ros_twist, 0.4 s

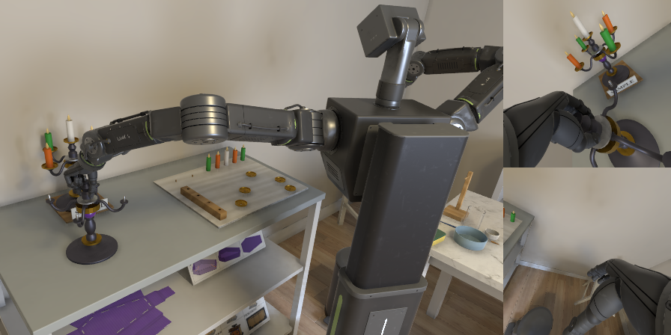R 483 -301 1184, 0 0 -100, 100 0 0, 81, tips 13 -10 103, 18 89 104, 3 90 105, -11 90 102, -24 88 86. L 187 763 1009, -1 0 -100, -69 -72 1, 18, tips 14 -24 105, 21 -55 105, 6 -54 105, -8 -33 49, -17 -33 45. Base. Camera -803 594 1543, 87 -25 -42, -24 -97 9

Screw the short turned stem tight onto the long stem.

right_twist: {linear: {x: -0.001, y: -0.001, z: 0.000}, angular: {x: 0.00, y: 0.00, z: 0.00}}
right_gripper: {position: 0.081}
right_thumb: {thumb_x: 0.000, thumb_y: 0.000, thumb_z: 0.000}
right_index: {index_x: 0.000, index_y: 0.000, index_z: 0.000}
right_middle: {middle_x: 0.000, middle_y: 0.000, middle_z: 0.000}
right_ring: {ring_x: 0.000, ring_y: 0.000, ring_z: 0.000}
right_little: {little_x: 0.000, little_y: 0.000, little_z: 0.000}
left_twist: {linear: {x: 0.002, y: -0.003, z: 0.000}, angular: {x: 0.01, y: -0.01, z: -1.69}}
left_gripper: {position: 0.004}
left_thumb: {thumb_x: 0.000, thumb_y: 0.035, thumb_z: 0.012}
left_index: {index_x: 0.002, index_y: -0.018, index_z: 0.006}
left_middle: {middle_x: 0.001, middle_y: -0.016, middle_z: 0.006}
left_ring: {ring_x: 0.000, ring_y: 0.000, ring_z: 0.000}
left_little: {little_x: 0.000, little_y: 0.000, little_z: 0.000}
cmd_vel: {linear: {x: 0.000, y: 0.000}, angular: {z: 0.000}}
